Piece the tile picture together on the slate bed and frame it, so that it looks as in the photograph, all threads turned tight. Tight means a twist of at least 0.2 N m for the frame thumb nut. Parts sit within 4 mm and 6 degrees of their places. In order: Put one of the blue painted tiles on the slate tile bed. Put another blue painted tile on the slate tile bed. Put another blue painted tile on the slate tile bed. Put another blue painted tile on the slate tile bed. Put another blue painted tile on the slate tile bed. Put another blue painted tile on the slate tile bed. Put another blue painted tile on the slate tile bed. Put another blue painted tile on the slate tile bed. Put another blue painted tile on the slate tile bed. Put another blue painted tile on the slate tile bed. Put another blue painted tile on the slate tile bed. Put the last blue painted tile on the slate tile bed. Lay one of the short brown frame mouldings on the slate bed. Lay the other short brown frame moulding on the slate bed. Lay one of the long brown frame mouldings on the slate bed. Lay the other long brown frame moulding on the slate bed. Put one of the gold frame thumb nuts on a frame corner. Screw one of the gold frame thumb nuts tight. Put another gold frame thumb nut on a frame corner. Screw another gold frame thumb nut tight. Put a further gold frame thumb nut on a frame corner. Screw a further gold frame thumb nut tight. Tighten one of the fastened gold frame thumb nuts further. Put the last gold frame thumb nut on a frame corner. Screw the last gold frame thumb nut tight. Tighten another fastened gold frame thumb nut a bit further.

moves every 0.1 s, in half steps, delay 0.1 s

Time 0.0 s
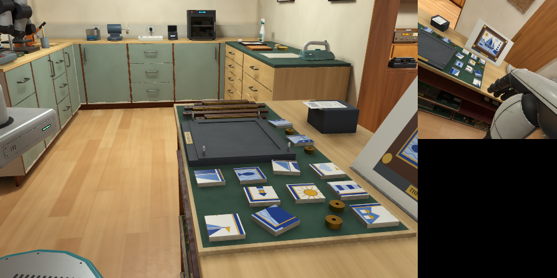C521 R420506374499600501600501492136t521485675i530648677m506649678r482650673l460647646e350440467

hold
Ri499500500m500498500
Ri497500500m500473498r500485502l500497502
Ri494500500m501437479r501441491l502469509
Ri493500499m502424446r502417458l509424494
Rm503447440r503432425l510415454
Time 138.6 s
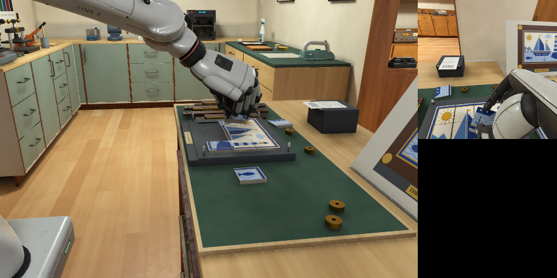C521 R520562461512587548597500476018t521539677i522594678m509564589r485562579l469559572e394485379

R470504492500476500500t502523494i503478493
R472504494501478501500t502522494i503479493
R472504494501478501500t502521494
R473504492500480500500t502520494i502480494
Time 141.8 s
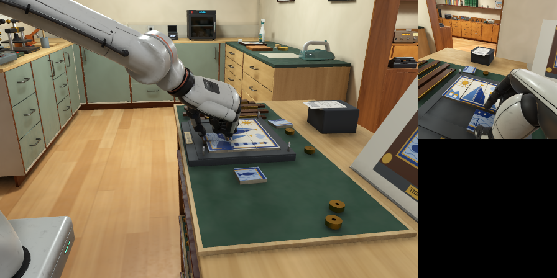C521 R507574458498587550599493515023t521535677i522598678m509561605r486557594l470555585e389485377

R507498499
R504498499
hold
R500498500
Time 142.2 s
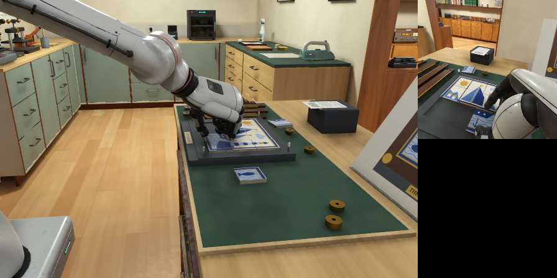C521 R509574458498587550599494515023t521535677i522598678m509561605r486557594l470555585e390485377

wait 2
R501500499
hold
R501498499
hold
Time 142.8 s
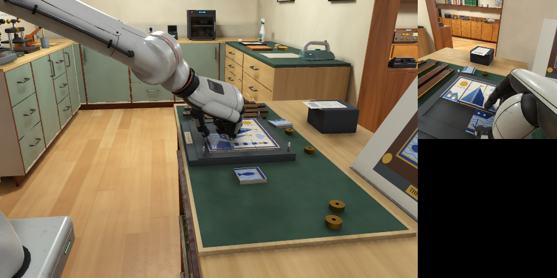C521 R509574458498587550599493515023t521535677i522598678m509561605r486557594l470555585e391485377

hold
hold
R499492499
R496484498
R496466498
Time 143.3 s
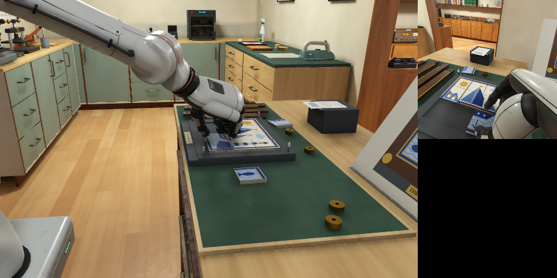C521 R509574458498587550599494515023t521535677i522598678m509561605r486557594l470555585e391485377

R501454501t500499500
R528460520500496500500
R557476542500494503500
R582486560500492503500
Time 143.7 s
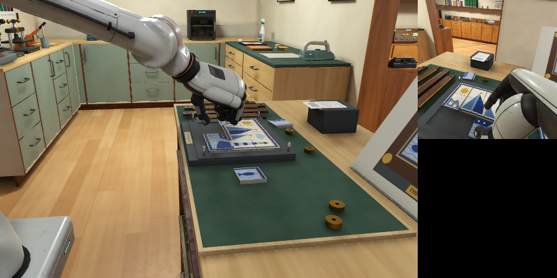C521 R511566460498587550598493516024t521535677i522598678m509561605r486557594l470555585e391485377

R595486570500492503500
R600490576500494503500
R600496576501494501500
R600500576503492500500
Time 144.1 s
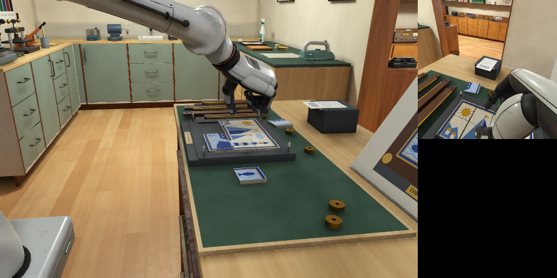C521 R533563476491587548597498522024t521534677i522598678m509561605r486557594l470555585e420489391

R597506573503494500500
R595514570503494500500
R585524563503494500500
R564524547
